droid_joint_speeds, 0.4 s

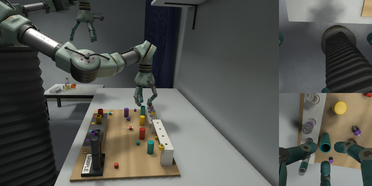R joints 50 40 -31 67 97 -129 -77, 557 -434 92, 0 1 -100, -64 76 1, 34, tips 0 -25 146, 22 13 147, -22 13 146. L joints 106 10 -85 93 -114 119 -46, 452 -25 361, 0 0 -100, 0 -100 0, 142, tips 0 82 147, 71 -41 147, -71 -41 147. Torso joints 481. Base. Camera 76 -1011 400, 58 74 -33, 79 -61 4

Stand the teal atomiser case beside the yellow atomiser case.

[-0.04, -0.02, 0.01, -0.02, -0.10, 0.09, -0.05, 0.76, 0.000, 0.000, 0.000, 0.000, 0.000, 0.000, 0.000, 0.000, 0.000, 0.00, 0.00, 0.00, 0.00, 0.00, 0.00, 0.00, 0.00, 0.000, 0.000, 0.000, 0.000, 0.000, 0.000, 0.000, 0.000, 0.000, 0.000, 0.000, 0.000, 0.000]
